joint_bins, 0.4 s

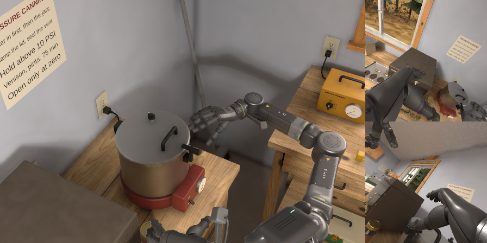R joints 99 87 -94 79 4 68 92, 452 -404 346, 42 73 -54, 26 47 84, 83, tips 30 8 127, 21 106 124, 4 106 125, -13 107 122, -28 104 102. L joints 151 41 -62 106 106 -101 133, 257 98 640, 38 -76 -53, -86 -51 11, 96, tips 15 12 123, 21 -106 124, 4 -106 125, -13 -107 122, -28 -104 102. Torso joints 336. Camera -26 589 1518, 34 -62 -71, -88 -48 -1

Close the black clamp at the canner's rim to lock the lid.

134 135 136 123 120 140 143 255 117 113 125 128 128 128 128 128 128 128 128 128 128 128 128 127 128 128 128 127 128 128 255 128 128 128 128 128 128 128 128 128 128 128 128 128 128 128 128
